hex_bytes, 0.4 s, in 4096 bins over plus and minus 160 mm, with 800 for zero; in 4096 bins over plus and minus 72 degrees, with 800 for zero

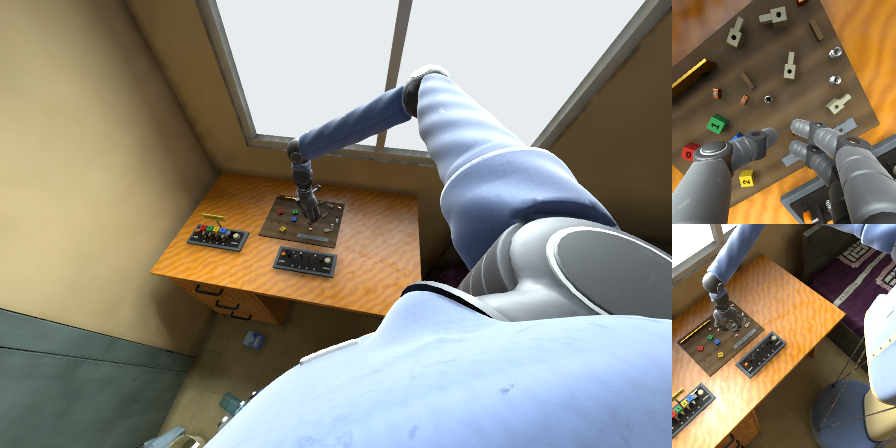R -130 832 665, 0 100 -1, 67 -1 -75, 16, tips 0 -20 176, 15 18 178, -15 18 178. Base. Head -30 53. Camera 1663, 0 80 60, 100 0 0

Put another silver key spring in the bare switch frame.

97A7098947F98016D0E63800800800800800800800800800800800800800800
